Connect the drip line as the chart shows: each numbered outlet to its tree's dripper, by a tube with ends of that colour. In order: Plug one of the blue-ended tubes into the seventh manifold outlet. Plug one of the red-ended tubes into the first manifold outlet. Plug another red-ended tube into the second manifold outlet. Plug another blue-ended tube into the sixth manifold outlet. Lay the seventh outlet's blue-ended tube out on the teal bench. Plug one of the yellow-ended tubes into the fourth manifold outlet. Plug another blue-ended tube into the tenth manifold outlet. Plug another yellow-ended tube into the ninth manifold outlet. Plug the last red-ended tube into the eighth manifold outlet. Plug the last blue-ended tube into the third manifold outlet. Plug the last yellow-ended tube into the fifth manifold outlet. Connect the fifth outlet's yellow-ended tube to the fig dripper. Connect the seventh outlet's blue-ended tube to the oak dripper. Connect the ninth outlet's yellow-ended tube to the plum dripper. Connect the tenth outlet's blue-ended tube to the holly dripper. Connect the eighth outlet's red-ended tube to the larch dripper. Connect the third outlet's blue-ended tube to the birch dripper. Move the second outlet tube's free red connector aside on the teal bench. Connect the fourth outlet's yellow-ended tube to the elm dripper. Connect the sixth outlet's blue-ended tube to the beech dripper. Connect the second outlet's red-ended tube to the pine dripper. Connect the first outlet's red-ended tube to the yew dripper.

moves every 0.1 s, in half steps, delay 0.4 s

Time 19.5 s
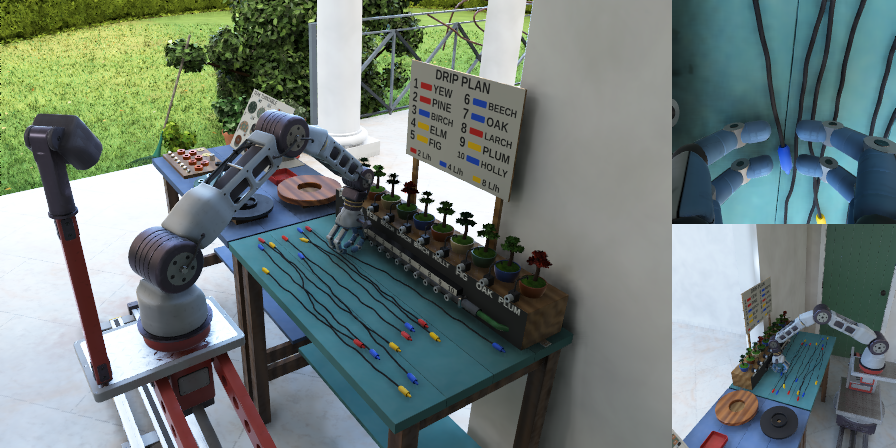C527 R507726643484598487423479439021t518481631i518519630m482519631r482481631e465610593

Rt500503501i500497500m500497500r500502501
Rt500504501i500495500m500495500r500504501
hold
Rt500503501i500495500m500495500r500504501
Ri500495500m500495500r500504501
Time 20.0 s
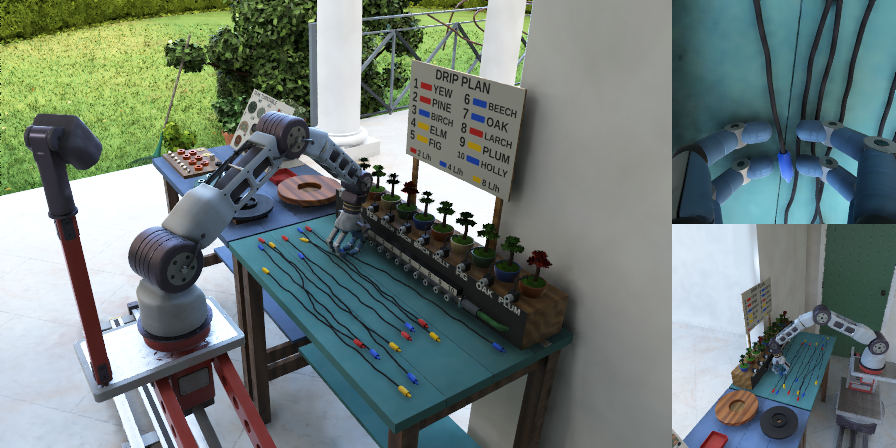C527 R507728643484598488424480439020t518482630i518519630m482519631r482482630e465611594

Rt500502500i500495500m500495500r500504500
Rt500503500i500495500m500500499r500500501
Rt500504500i500495500m500501499r500499500
Rt500504500i500495500
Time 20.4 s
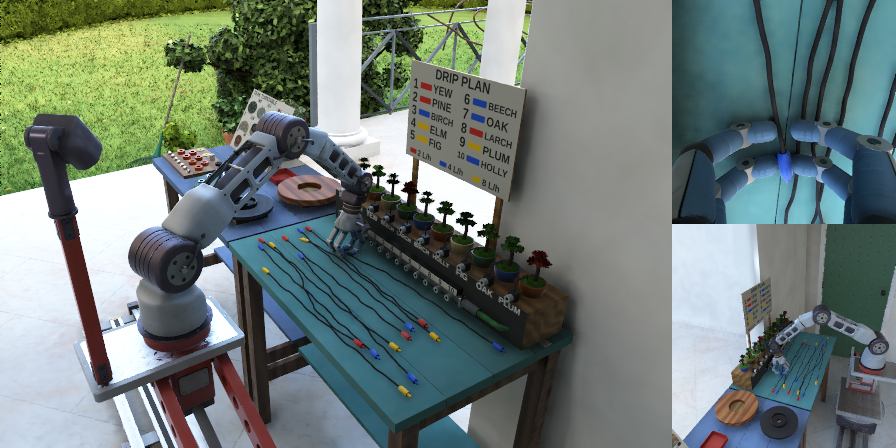C527 R507728643484598488424480439010t518487630i518513631m482513631r482487630e465611594

Rt500504500i500495500
Rt500504500i500495500
Rt500502500i500497499
Rt500505496i500490494m500491496r500509496
